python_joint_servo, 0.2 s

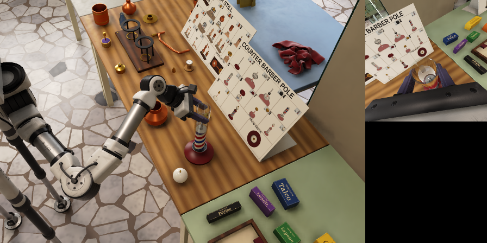R joints 73 79 -74 115 -134 81 54, 821 -193 258, 72 -24 -65, -32 -95 0, 51. Torso joints 625. Base. Camera 480 -841 1180, 22 56 -80, 94 -35 2
arm.servo_j([1.271, 1.379, -1.283, 2.002, -2.340, 1.412, 0.946])
arm.gripper.move(0.051)
torso.move(0.625)
base.move(0.000, 0.000, 0.000)

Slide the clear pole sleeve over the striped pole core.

arm.servo_j([1.287, 1.343, -1.337, 2.012, -2.392, 1.379, 0.960])
arm.gripper.move(0.041)
